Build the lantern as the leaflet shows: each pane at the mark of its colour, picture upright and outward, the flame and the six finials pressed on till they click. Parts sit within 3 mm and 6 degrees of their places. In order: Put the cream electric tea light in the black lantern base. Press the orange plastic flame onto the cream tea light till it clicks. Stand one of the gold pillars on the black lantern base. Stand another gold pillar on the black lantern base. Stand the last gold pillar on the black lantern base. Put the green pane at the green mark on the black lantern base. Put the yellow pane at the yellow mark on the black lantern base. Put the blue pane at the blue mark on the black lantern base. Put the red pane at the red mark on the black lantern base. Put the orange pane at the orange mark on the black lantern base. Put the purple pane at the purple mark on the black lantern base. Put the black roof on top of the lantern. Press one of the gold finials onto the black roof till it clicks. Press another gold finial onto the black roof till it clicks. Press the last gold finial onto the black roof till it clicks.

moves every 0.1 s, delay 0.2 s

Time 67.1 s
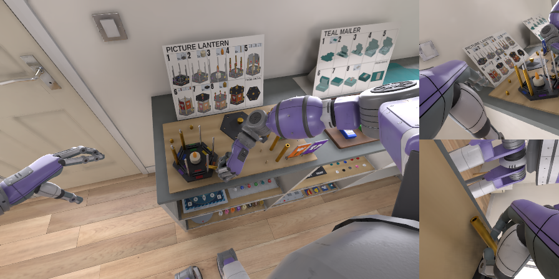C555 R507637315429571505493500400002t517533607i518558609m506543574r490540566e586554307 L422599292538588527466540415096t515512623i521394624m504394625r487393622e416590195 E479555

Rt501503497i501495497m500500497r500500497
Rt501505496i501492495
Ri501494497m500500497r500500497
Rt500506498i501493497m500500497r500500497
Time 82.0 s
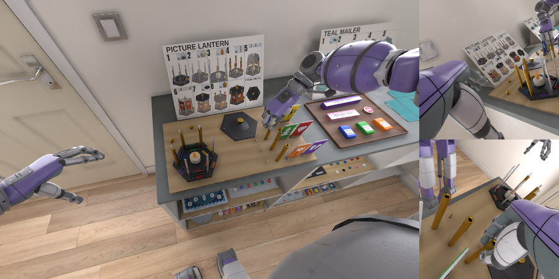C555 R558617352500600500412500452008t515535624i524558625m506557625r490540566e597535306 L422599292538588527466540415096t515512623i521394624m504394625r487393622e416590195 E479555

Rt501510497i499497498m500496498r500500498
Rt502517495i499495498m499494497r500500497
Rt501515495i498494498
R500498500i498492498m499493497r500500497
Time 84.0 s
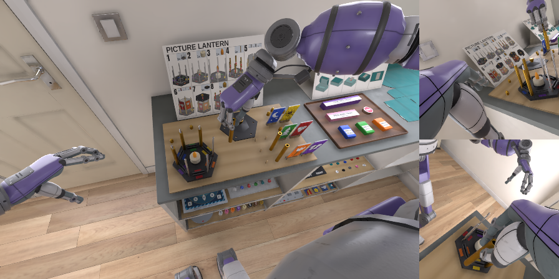C555 R514587327497600499412497452003t515537624i524555625m506555625r490543556e597524307 L422599292538588527466540415096t515512623i521394624m504394625r487393622e416590195 E479555

R458481477499500501500e473487518
R459482478499500502500e473486516
R464484480
R471488484
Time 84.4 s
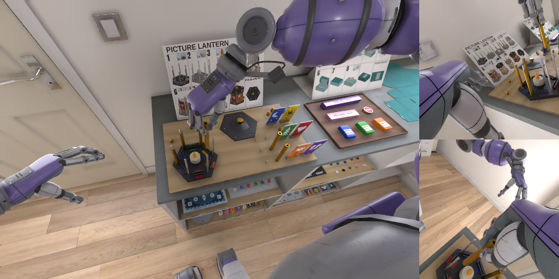C555 R495579317496600498412496452003t516537624i524555625m506555626r490543556e587520314 L422599292538588527466540415096t515512623i521394624m504394625r487393622e416590195 E479555

R483501490500500501500
R492510495
R498514499
R500513500
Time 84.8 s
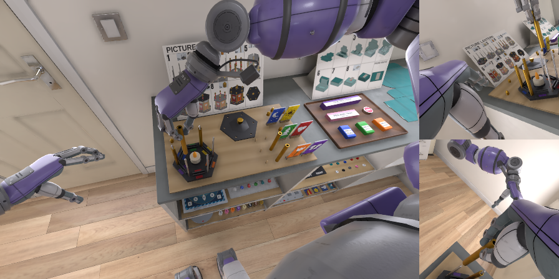C555 R482575310495600498412494452003t516537624i524555625m506555626r490543556e577516319 L422599292538588527466540415096t515512623i521394624m504394625r487393622e416590195 E479555

R500508500
hold
R501500500
hold
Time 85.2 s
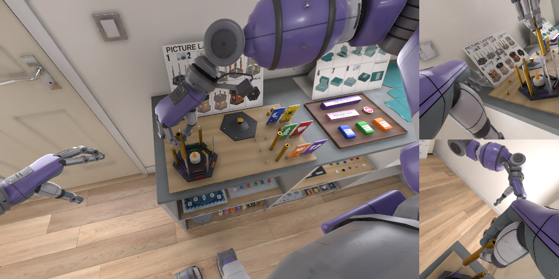C555 R482580309494600498412494452003t516537624i524555625m506555626r490543556e576519319 L421599292538588527466540415096t515512623i521394624m504394625r487393622e416590195 E479555

hold
hold
R500503501
R500506501501500501500
R500507501
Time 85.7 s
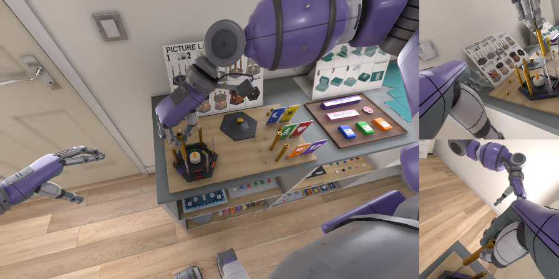C555 R482580309494600498412494452003t516537624i524555625m506555626r490543556e576519319 L421599292538588527466540415096t515512623i521394624m504394625r487393622e416590195 E479555

R500507500501500500500
R500510500501500500500
R500512500
R500517500t500515495m499492496
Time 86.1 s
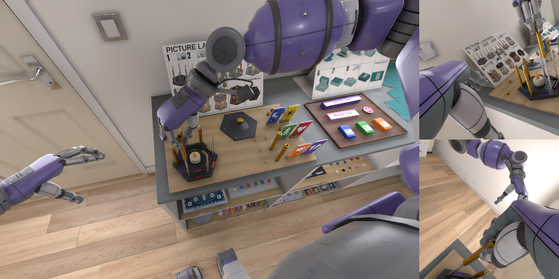C555 R482583310493600499413494452003t516537624i524555625m506555626r490543556e576521319 L421599292538588527466540415096t515512623i521394624m504394625r487393622e416590195 E479555

R500523500
R500530500
R500537500
R500540500e492517503
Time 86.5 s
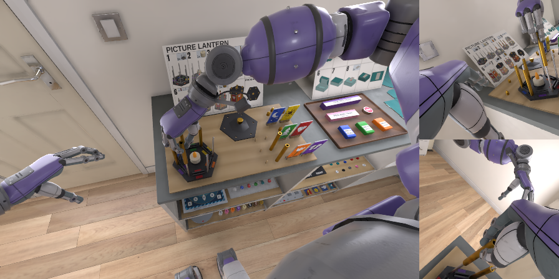C555 R482590310493600499412494452003t515537624i524555625m506554625r490543556e575524320 L421599292538588527466540415096t515512623i521394624m504394625r487393622e416590195 E479555

R500539500
R500530500
R501522500
R501515500
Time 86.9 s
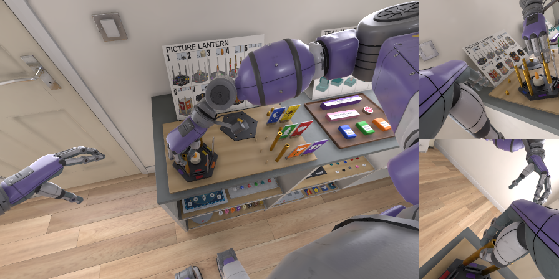C555 R482609309493600499413494452002t515537624i524555625m506554625r490543556e572533321 L422599292538588527466540415096t515512623i521394624m504394625r487393622e416590195 E479555

R500509500
hold
hold
hold
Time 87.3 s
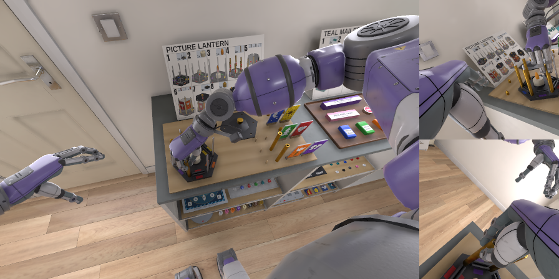C555 R482615309493600499413494452002t515537624i524555625m506554625r490543556e571535321 L422599292538588527466540415096t515512623i521394624m504394625r487393622e416590195 E479555

Rt500508498i499496499m500496498
Rt500501500i500499500m500499500
Rt500499500i500501500m500501500
Rt500499500i500502500m500502500
Rt500498499i500502499m500502499
Rt500498500i500503500m500503500
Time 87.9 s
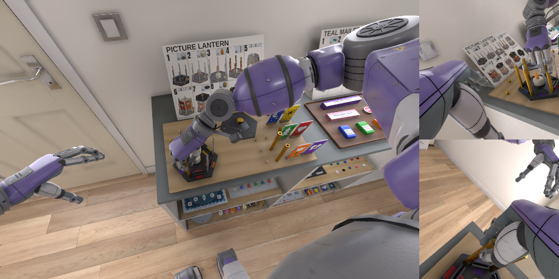C555 R482614309493600500413494452006t515536625i524557626m506556626r490543556e571535321 L422599292538588527466540415096t515512623i521394624m504394625r487393622e416590195 E479555

Rt500492500i500508500m500510500r500498504
Rt500494500m500508500r500497506
Ri500505500r500497507
Rr500499505
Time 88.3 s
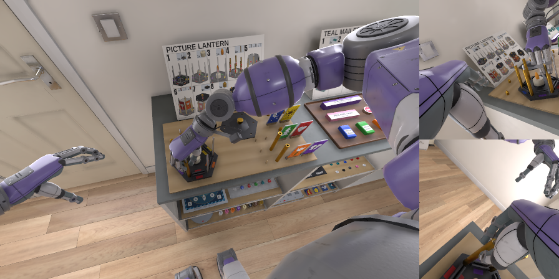C555 R482614309493600500413494452017t515531624i524562625m506562626r490542558e571535321 L422599292538588527466540415096t515512623i521394624m504394625r487393622e416590195 E479555

Rr500500504
R500499500
hold
R500499500
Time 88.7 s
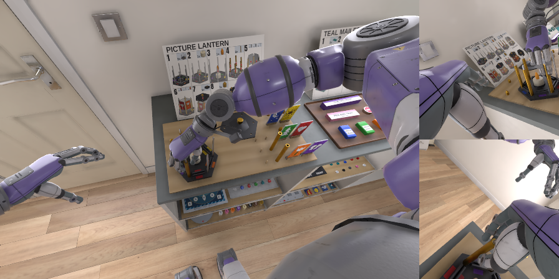C555 R482614309493600499413494452022t515528624i524565625m506565625r490540565e571535321 L422599292538588527466540415096t515512623i521394624m504394625r487393622e416590195 E479555

R500495500
R500488500
R500476500
R501463500
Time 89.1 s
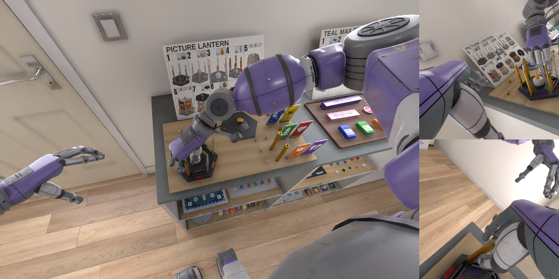C555 R482613309493600500413494452022t515528624i524565625m506565625r490540565e572534321 L422599292538588527466540415096t515512623i521394624m504394625r487393622e416590195 E479555

R507460501500499500500
R518469503500498499500
R531483506500497499500
R542496509500496499500
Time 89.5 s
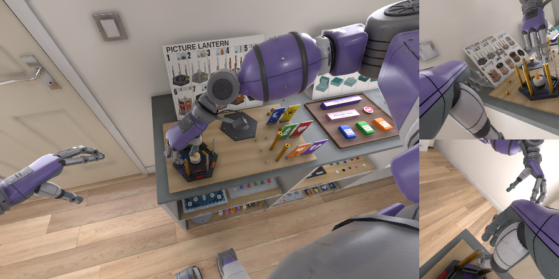C555 R484598310493600500413494451022t515528624i524565625m506565625r490540565e578527319 L422599292538588527466541415096t515512623i521394624m504394625r487393622e416590195 E479555

R550505510499496499500
R551507511499495499500
R551507511500495498500
R552508510500495498500e526498477
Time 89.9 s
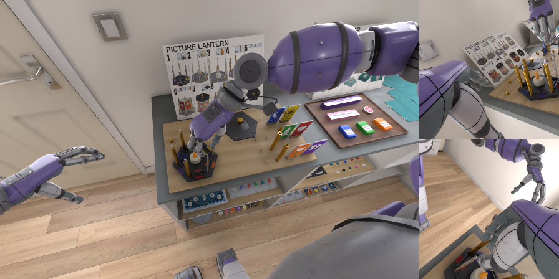C555 R500596313494600500415495447022t515528624i524565625m506565625r490540565e590527312 L422599292538588527466541415096t515512623i521394624m504394625r487393622e416590195 E479555

R552508511500495498500
R552508511500495498500
R552508511500495498500
R553508512500496498500
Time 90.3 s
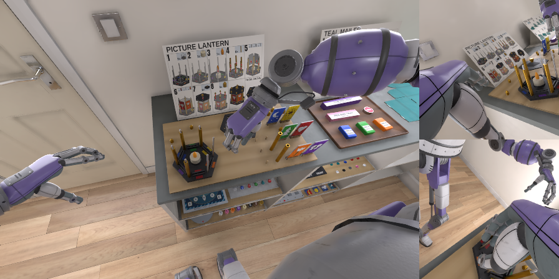C555 R526599318496600499420496440022t515528624i524565625m506565625r490540565e605528298 L422599292538588527466540415096t515512623i521394624m504394625r487393622e416590194 E479555

R553508511501496497500
R553508511501495497500
R547509510500495498500
R537512508500496498500
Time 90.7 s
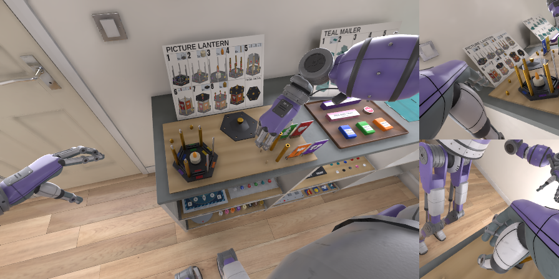C555 R549602323498600500424499435022t515528624i524565625m506565625r490540565e611528290 L422599292538588527466541415096t515512623i521394624m504394625r487393622e416590195 E479555

R525519506
R512527503500499499500
R503528501
R501522501
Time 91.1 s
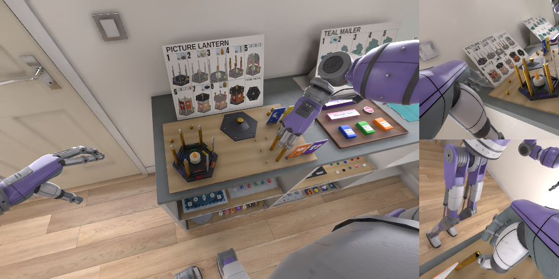C555 R563609326499600500427499431022t515528624i524565625m506565625r490540565e611530290 L422599292538588527466540415096t515512623i521394624m504394625r487393622e416590195 E479555

R501513500
hold
hold
hold
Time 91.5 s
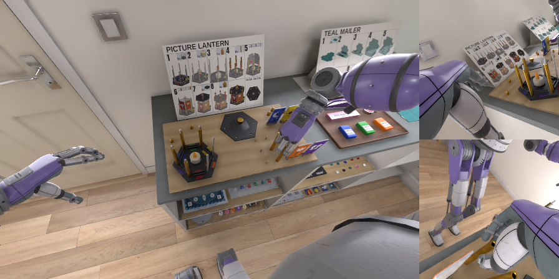C555 R564617326500600500428500431022t515528624i524565625m506565625r490540565e609531292 L422599292538588527466540415096t515512623i521394624m504394625r487393622e416590194 E479555

hold
Rt500502500i500497500m501497500
Rt500504500i500495500m501495500
Ri500495500m500495500
Rt500504500i500494500m500495500
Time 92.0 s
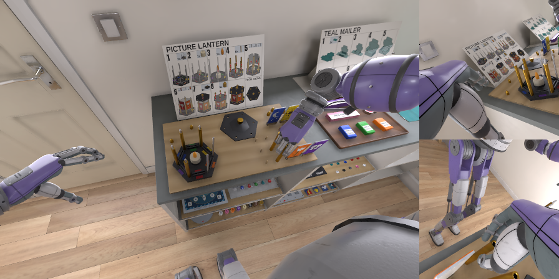C555 R564617326500600500428500431020t515529624i524564626m506564625r490540565e609531292 L422599292538588527466540415096t515512623i521394624m504394625r487393622e416590194 E479555

Rt499503500i500494500m500495500
Rt499503500i500494500m500495500
Rt500504500i500494500m500495500
Rt501500500i500497500m500499500
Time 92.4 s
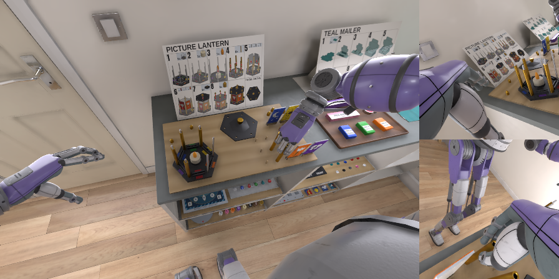C555 R564617326500600500428500431009t515534624i524557626m507558626r490540565e609531292 L422599292538588527466540415096t515512623i521394624m504394625r487393622e416590194 E479555

Rt501507498i499497498m500497498
Rt501513495i498495497m499495496r500500497
Rt501512496m499495497
Rm499495498
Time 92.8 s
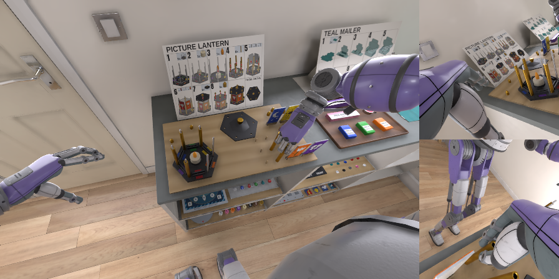C555 R564617326500600500428500431005t515535624i524554625m507556625r490540565e609531292 L422599292538588527466540415096t515512623i521394624m504394625r487393622e416590195 E479555

Ri499494498r500500497
hold
Rr500501497
R500498500
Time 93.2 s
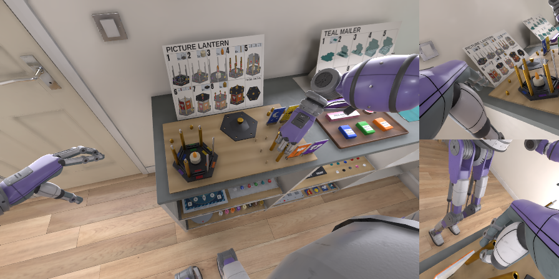C555 R564617326500600500428500431003t515536624i524554625m506555625r490540561e609531292 L422599292538588527466540415096t515512623i521394624m504394625r487393622e416590195 E479555

R499488500t500510497r500501497
R498476500
R492472498
R483471497r500501498
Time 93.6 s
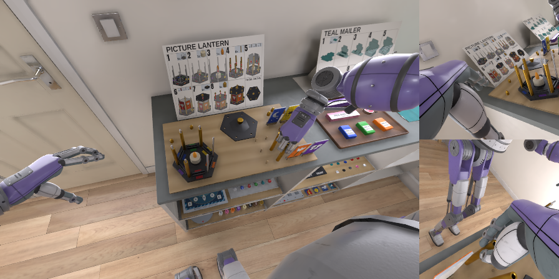C555 R564613326500600500428500431003t515536624i524553625m505555625r490542558e611530290 L422599292538588527466540415096t515512623i521394624m504394625r487393622e416590194 E479555

R471475494499500501500
R460477492e493494511
R454479491499500501500
R451478491499500502500m500494497r500501500
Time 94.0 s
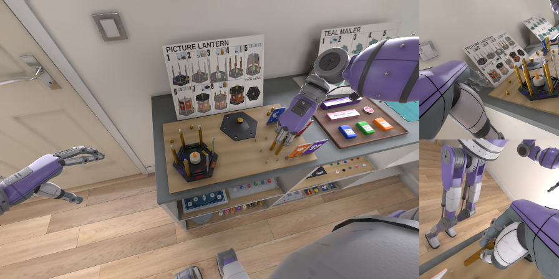C555 R554602324499600500428499431003t515536624i524553625m505555625r489543556e610528291 L422599292538588527466540415096t515512623i521394624m504394625r487393622e416590195 E479555

R452479490t501510497
R451478491499500502500
R451478491t501511496i498494498
R451478490499500502500t501513496m500493497
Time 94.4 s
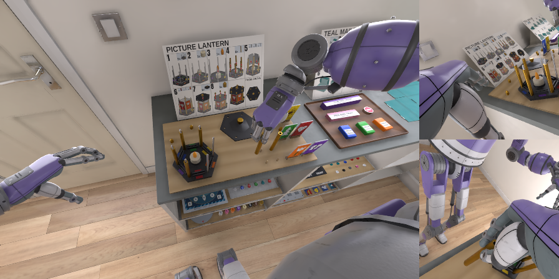C555 R535593320498600499428498431003t515536624i524553625m506555625r489543556e606526297 L422599292538588527466540415096t515512623i521394624m504394625r487393622e416590195 E479555

R451478490t501511496m500494497e474490524
R453478491499500502500t501513496i498493497m500493497
R459481492t501511496i498494497
R465485493499500501500t501509497i499495498m500494497
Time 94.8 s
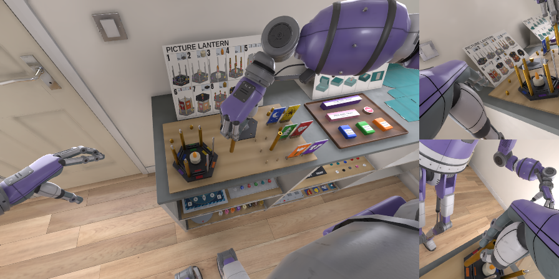C555 R514584316496600498428496431003t515537624i524553625m506555625r489544556e596523307 L422599292538588527466540415096t515512623i521394624m504394625r487393622e416590195 E479555

R479491496499500501500t501511496i499494498m500493497
R491497498t501510497i499495498m500494497
R497504499
R500509500
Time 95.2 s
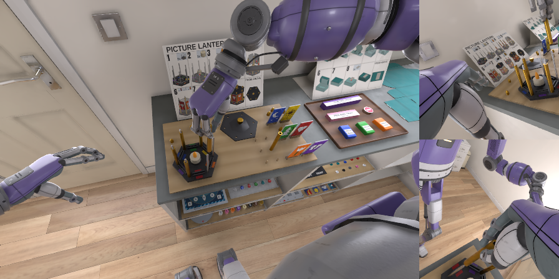C555 R499577313495600496428494431003t515537624i524553625m506555625r489544556e586520315 L422599292538588527466540415096t515512623i521394624m504394625r487393622e416590195 E479555

R500507500
R500503500
hold
hold
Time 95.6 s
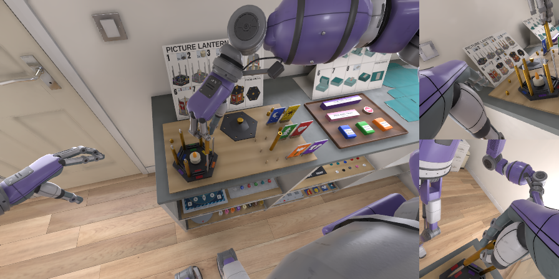C555 R498579313495600496428494431003t515536624i524553625m506555625r489544556e585521315 L422599292538588527466540415096t515512623i521394624m504394625r487393622e416590195 E479555

R500502500
R500505500501500500500
R501507500502500500500
R501508500
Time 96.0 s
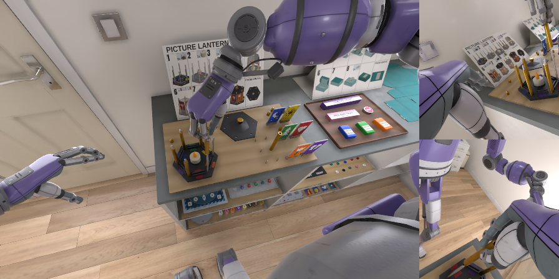C555 R498580313495600496428494431003t515536624i524553625m506555625r489544556e585522315 L422599292538588527466540415096t515512623i521394624m504394625r487393622e416590195 E479555

R500510500
R500512500
R500516500
R500522500
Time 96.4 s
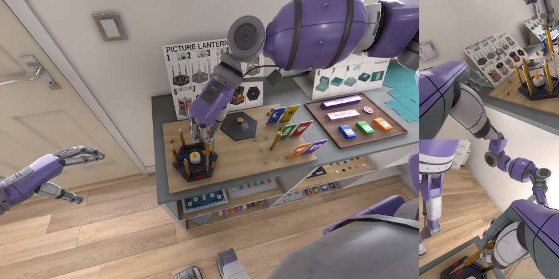C555 R498584313495600498428495431003t515536624i524553625m506555625r489544556e585524315 L422599292538588527466540415096t515512623i521394624m504394625r487393622e416590195 E479555

R500530500
R500536501501500501500e494512503
R500541500
R500540500t500512496i498495498
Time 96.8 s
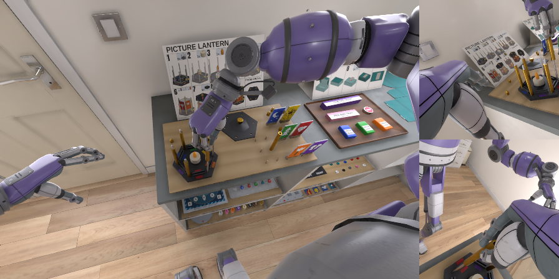C555 R498593313495600498428495431003t515536624i524553625m506555625r489544556e584527316 L422599292538588527466540415096t515512623i521394624m504394625r487393622e416590195 E479555

R500532500500500500500t501513496i498494498m500493497
R501524500t501515494i498493497m500492496
R500515500t501512496i499494498m500493497
R500509499
